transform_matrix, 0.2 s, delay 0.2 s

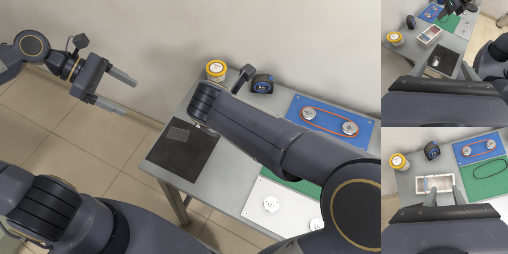R 482 -56 153, 56 -11 -82, -18 -98 0, 40. L 366 206 212, 22 -76 -61, -93 -35 10, 85. Camera 101 -177 751, 41 31 -86, 48 -87 -9
right matrix: 0.808 -0.183 0.560 0.482 -0.148 -0.983 -0.107 -0.056 0.570 0.004 -0.822 0.153; gripper: 0.040
left matrix: 0.289 -0.931 0.222 0.366 -0.551 -0.352 -0.757 0.206 0.783 0.096 -0.614 0.212; gripper: 0.085

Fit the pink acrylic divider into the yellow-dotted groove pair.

right matrix: 0.809 -0.184 0.558 0.476 -0.148 -0.983 -0.108 -0.055 0.568 0.005 -0.823 0.161
left matrix: 0.289 -0.931 0.223 0.366 -0.551 -0.352 -0.756 0.206 0.783 0.096 -0.615 0.212
